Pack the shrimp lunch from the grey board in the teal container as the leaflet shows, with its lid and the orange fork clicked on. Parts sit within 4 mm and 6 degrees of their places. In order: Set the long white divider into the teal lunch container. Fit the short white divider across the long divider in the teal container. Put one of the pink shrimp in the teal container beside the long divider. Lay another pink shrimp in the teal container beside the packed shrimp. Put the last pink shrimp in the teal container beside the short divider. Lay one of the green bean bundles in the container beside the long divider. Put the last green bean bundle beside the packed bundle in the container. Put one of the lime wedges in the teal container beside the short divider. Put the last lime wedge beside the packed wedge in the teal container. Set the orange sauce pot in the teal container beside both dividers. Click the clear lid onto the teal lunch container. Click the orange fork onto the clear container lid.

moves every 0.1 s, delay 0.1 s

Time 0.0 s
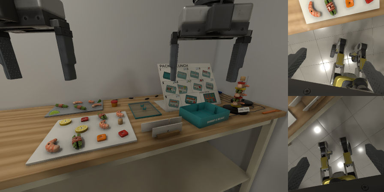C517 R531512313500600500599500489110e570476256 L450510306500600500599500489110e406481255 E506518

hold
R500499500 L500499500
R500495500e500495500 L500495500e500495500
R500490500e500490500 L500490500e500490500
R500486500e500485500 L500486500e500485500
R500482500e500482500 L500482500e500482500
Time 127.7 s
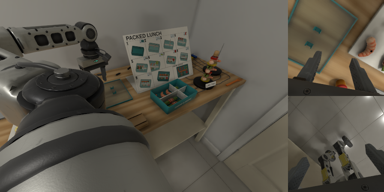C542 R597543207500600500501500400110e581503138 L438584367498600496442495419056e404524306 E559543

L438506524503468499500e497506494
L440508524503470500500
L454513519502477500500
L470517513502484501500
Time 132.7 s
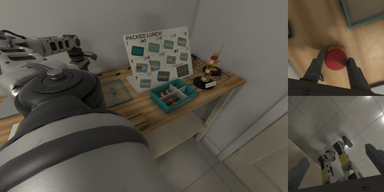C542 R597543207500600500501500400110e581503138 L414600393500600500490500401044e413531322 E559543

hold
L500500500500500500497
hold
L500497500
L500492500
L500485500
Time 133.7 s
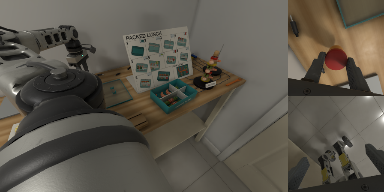C542 R597543207500600500501500400110e581503138 L416589392500600500489500401041e412529321 E559543

L550484471e490497482
L556496467500501499500e493500488
L558500465
L560501466499501499500
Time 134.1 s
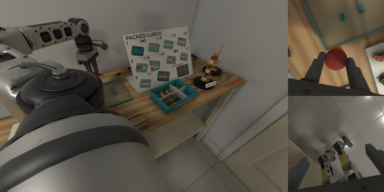C542 R597543207500600500501500400110e581503138 L438583379500600501488501401041e408526314 E559543

L561501467
L562501470499502500500
L563501474e515505525
L566501478499501499500
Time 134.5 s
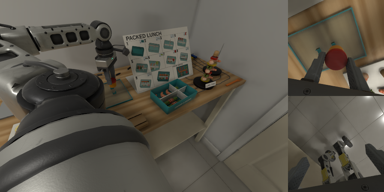C542 R597543207500600500501500400110e581503138 L463583366499600500486500401041e409525316 E559543

L567501483499501499500
L567501487
L567501492500501499500
L567500497500501499500
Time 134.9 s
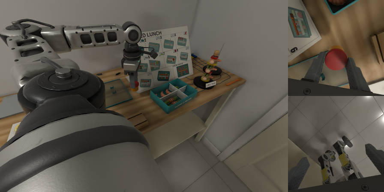C542 R597543207500600500501500400110e581503138 L492583359499600500484500401041e422528332 E559543

L567500501500502500500
L567500505e562512532
L567500507500501499500e564508524
L567500509e565506517
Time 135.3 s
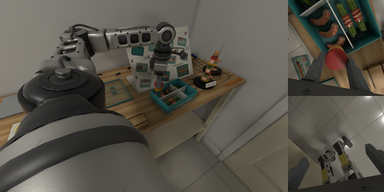C542 R597543207500600500501500400110e581503138 L521583360499600499483499402041e446534348 E559543

L567500509500501499500e565507510
L560500508501502500500e558505504
L547501506e548500500
L532500505
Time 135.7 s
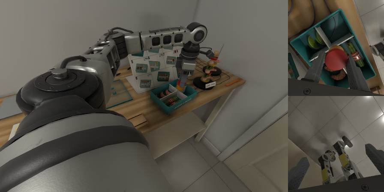C542 R597543207500600500501500400110e581503138 L549583363499600500481499402041e479536353 E559543

L519499504
L509500503
L503500501500500499500
hold
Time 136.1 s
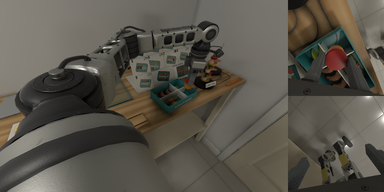C542 R597543207500600500501500400110e581503138 L555583364499600500481500402041e484536352 E559543

hold
hold
L502506500
L504513500
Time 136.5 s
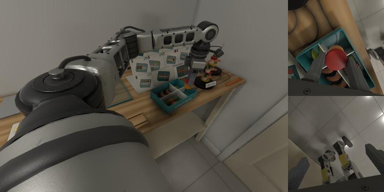C542 R597543207500600500501500400110e581503138 L555583364500600500481500402041e484536352 E559543

L503521499
L501526499
L500528500
L500525500
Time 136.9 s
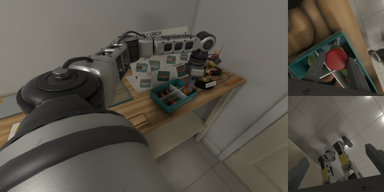C542 R597543207500600500501500400110e581503138 L556593364500600500481500402041e485539352 E559543

L500517500
L500509500
L500504500
hold
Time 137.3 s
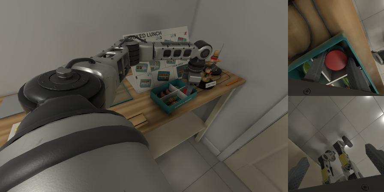C542 R597543207500600500501500400110e581503138 L556599364500600500481500402041e485542352 E559543

hold
L500501500500500500503
hold
L500498500
L500493500
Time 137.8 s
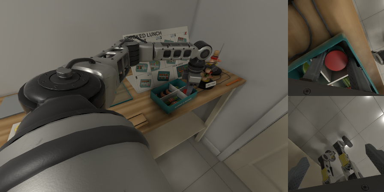C542 R597543207500600500501500400110e581503138 L556599364500600500481500402044e485542352 E559543

L500487500
L499481500
L490473499500499500500
L473465496500495500500
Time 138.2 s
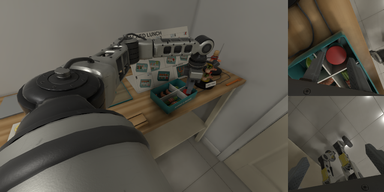C542 R597543207500600500501500400110e581503138 L554591364500600500481500402044e483539352 E559543

L456464494500492500500
L445470492500489500500
L439477491500488500500
L436480492499488501500
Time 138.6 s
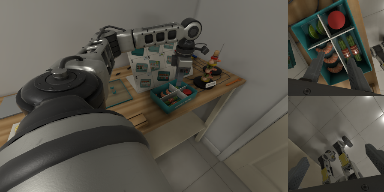C542 R597543207500600500501500400110e581503138 L536579361501600501494501400044e468536353 E559543

L434485495499488501500
L433491500499487501500
L433498504500486500500
L433504508500487500500e443493466
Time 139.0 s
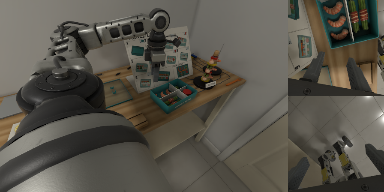C542 R597543207500600500501500400110e581503138 L508573360500600500513500401044e442532346 E559543

L435509512499487501500
L437514515499487501500
L438518517500488501500
L439519519500488500500
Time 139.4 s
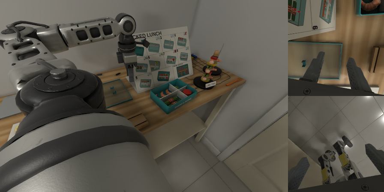C542 R597543207500600500501500400110e581503138 L480578365500600500531500405044e420529331 E559543

L447518518500489500500e481499475
L459516515500492500500
L472511511500495501500
L483506506501497501500
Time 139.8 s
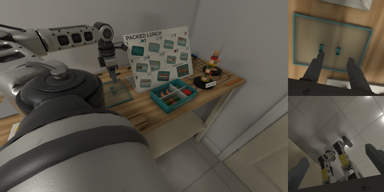C542 R597543207500600500501500400110e581503138 L459586373501600500544499410044e411528320 E559543

L492503503501498500500
L498501501500499500500
hold
hold
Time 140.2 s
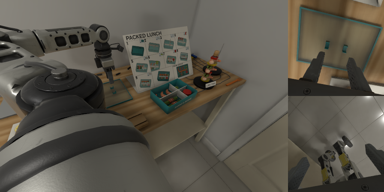C542 R597543207500600500501500400110e581503138 L456587374500600500547500412044e410527318 E559543

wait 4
L501500500
hold
hold
hold
L500510501500500500526
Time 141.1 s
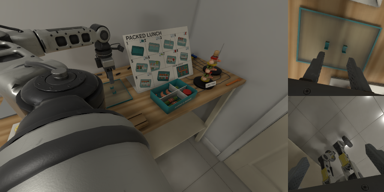C542 R597543207500600500501500400110e581503138 L457587374500600500547500411044e410527318 E559543

L500520501
L500527500
L500528500
L500525500
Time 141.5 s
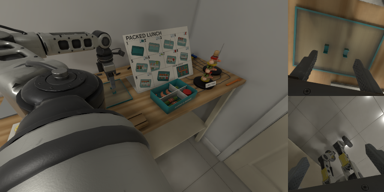C542 R597543207500600500501500400110e581503138 L457594374500600500547500411070e411527319 E559543

L500521500
L500515500e501504502
L500509500
hold
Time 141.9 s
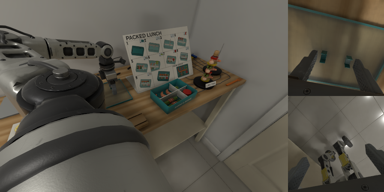C542 R597543207500600500501500400110e581503138 L457604374500600500547500411070e412529321 E559543

L500501500
hold
hold
L500500500500500500460
L500500500500500500460
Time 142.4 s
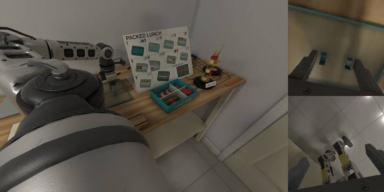C542 R597543207500600500501500400110e581503138 L457604374500600500547500411065e412529321 E559543

L500500500500500500460
L500500500500500500490
L500498500500500500490
L500492500500500500490
L501484500
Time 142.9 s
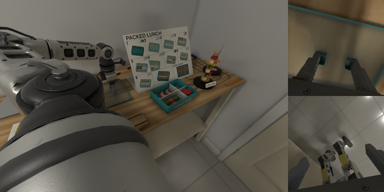C542 R597543207500600500501500400110e581503138 L457604374500600500547500411058e412529321 E559543

L501473500
L500463500
L500452500e496499494
L500443500e498500497
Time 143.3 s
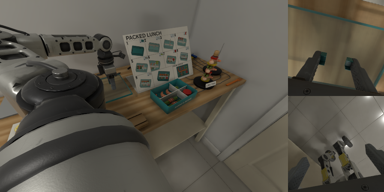C542 R597543207500600500501500400110e581503138 L457593374500600500547500411058e411527319 E559543

L500438501e502498503
L500436500e504491505
L500436500e506475504
L499436500e508464502
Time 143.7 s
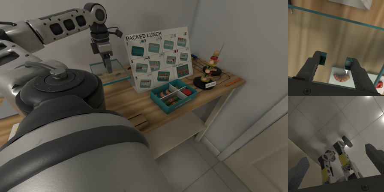C542 R597543207500600500501500400110e581503138 L457567374500600500546500411058e411526319 E559543

L500435500e511458501
L502436499500501500500e514454498
L513442495500506500500e518449494
L527450488500514500500e522447490
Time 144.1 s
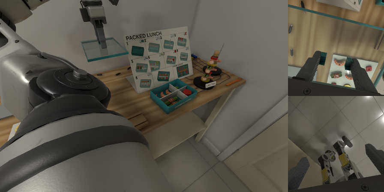C542 R597543207500600500501500400110e581503138 L457540374500600500546500411058e416509320 E559543

L543468481500523500500e522456491
L554486476500529499500e519475501
L558502476500531499500e517492512
L558513478500531499500
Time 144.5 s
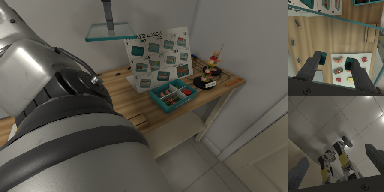C542 R597543207500600500501500400110e581503138 L473525366499600500517500401058e425491318 E559543

L557525483500530499500
L554534489500528499500
L550542494500525499500
L546547498500523499500
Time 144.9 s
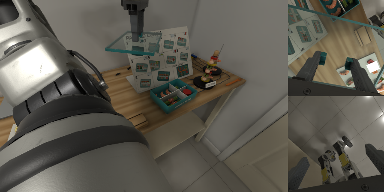C542 R597543207500600500501500400110e581503138 L497534358499600500473500404058e434492327 E559543

L542550502500521499500
L540552504500520499500
L538554505500519499500
L537555506500518499500
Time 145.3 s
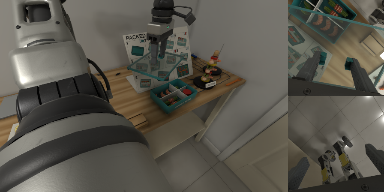C542 R597543207500600500501500400110e581503138 L516554358499600500443500418058e447495338 E559543

L536554507500517499500
L534551507500517499500
L528542506501514499500
L521531505501510499500
